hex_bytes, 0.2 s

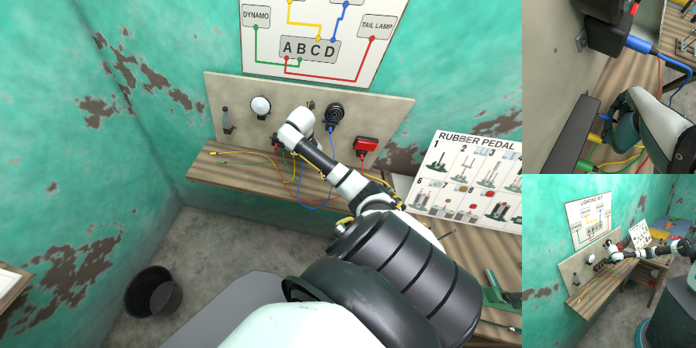R 187 558 578, -22 89 40, 91 34 -25, 0, tips 18 35 106, 19 56 108, 7 45 63, -10 43 56, -22 42 51. Base. Head -41 48. Camera 639, 2 76 64, 100 -2 0

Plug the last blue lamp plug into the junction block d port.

8257FC802800800800FFF80680D7F38027F27F9800800800800800800800800800800800800800800
